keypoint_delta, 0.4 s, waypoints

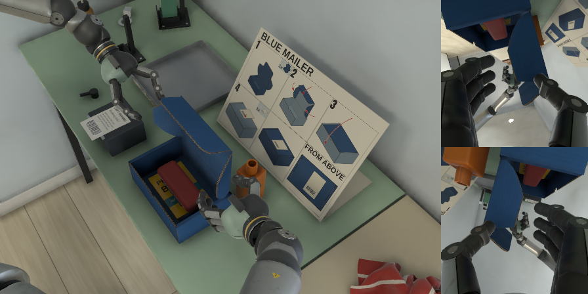R 2 842 538, -40 45 80, -77 30 -56, 56, tips 0 -38 145, 23 36 147, 0 36 147, -23 36 147. L -183 845 794, 62 45 -65, 79 -32 53, 56, tips 0 38 145, 23 -36 147, 0 -36 147, -23 -36 147. Base. Camera 1041, 0 79 62, 100 0 0

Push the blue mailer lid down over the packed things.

R563515530437450496475497477t500500500i500500500m500500500r500500500 L551514549467456440475492488t500499500i500500500m500500500r500500500 B500500500
